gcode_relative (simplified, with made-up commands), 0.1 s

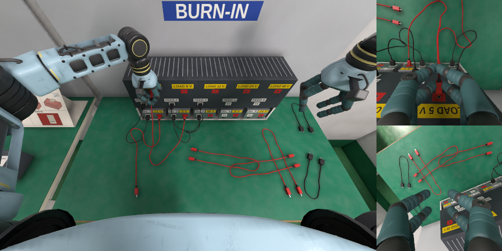R 390 -350 345, 1 0 -100, 42 91 0, 29, tips 18 -23 131, 19 23 131, -19 23 131, -19 -23 131. L 534 152 221, -1 0 -100, 0 100 0, 0, tips 19 0 129, 19 -7 132, -19 -11 130, -19 10 130. Base. Head 0 57. Camera 124 -1 650, 55 0 -84, 0 -100 0

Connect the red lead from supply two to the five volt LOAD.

T1 G91 G1 X0.0 Y0.0 Z0.0 A0.0 B0.0 C0.0 S29.3
T2 G91 G1 X1.5 Y0.3 Z0.1
